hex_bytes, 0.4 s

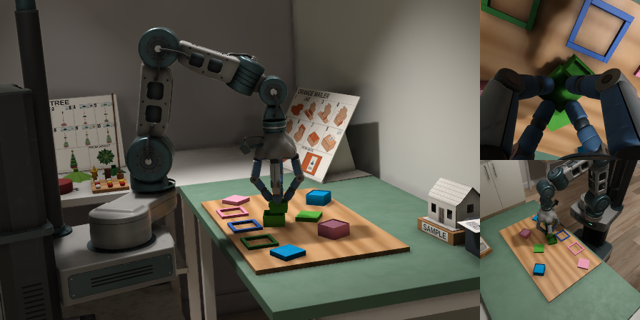R 71 439 1603, 1 100 -1, 13 1 99, 26, tips 0 -23 157, 23 0 158, 0 23 158, -23 0 157. Base. Camera 535, -1 21 98, 100 6 0

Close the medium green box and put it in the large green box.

8868B7816811807793EE4800800800800800800800800800800800800800800800
